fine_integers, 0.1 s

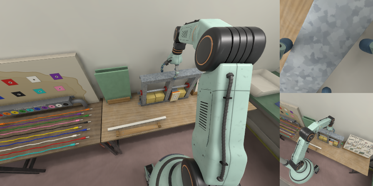R 562 -145 305, 0 0 -100, 100 0 0, 108, tips 0 -63 147, 53 31 146, -53 31 146. Base. Head -12 50. Camera 45 194 759, 63 -13 -77, -21 -98 0
56168,-14520,30547,22160,22233,-19,10831,0,-6314,14671,5332,3101,14644,-5323,3107,14636,0,0,0,-2084,8741

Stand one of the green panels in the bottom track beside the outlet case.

56180,-14522,32811,22153,22225,-9,10821,0,-6252,14672,5401,3078,14627,-5397,3106,14620,-5,-2,0,-2078,8742
